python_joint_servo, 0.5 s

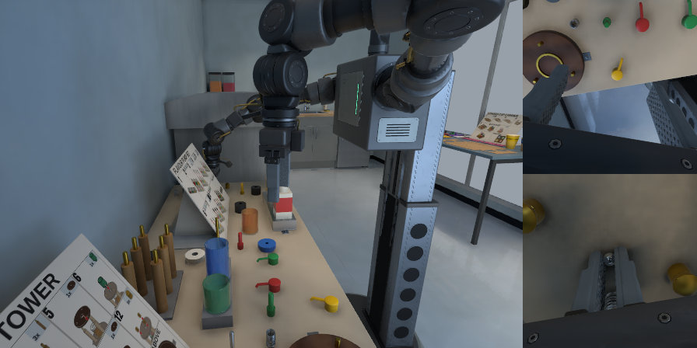R joints 79 15 -128 35 -55 25 -54, 656 -332 15, 0 0 -100, 7 100 0, 11. L joints 135 64 -132 117 -82 16 -62, 418 462 300, 0 0 -100, -33 -94 0, 78. Torso joints 803. Base. Camera 471 978 486, -3 -96 -29, -100 4 -1
right.servo_j([1.383, 0.262, -2.227, 0.614, -0.966, 0.430, -0.945])
right.gripper.move(0.011)
left.servo_j([2.360, 1.114, -2.303, 2.042, -1.424, 0.285, -1.081])
left.gripper.move(0.078)
torso.move(0.803)
base.move(0.000, 0.000, 0.000)

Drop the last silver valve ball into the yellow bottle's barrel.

right.servo_j([1.442, 0.317, -2.174, 0.752, -1.009, 0.358, -0.917])
right.gripper.move(0.009)
left.servo_j([2.361, 1.115, -2.302, 2.045, -1.425, 0.285, -1.080])
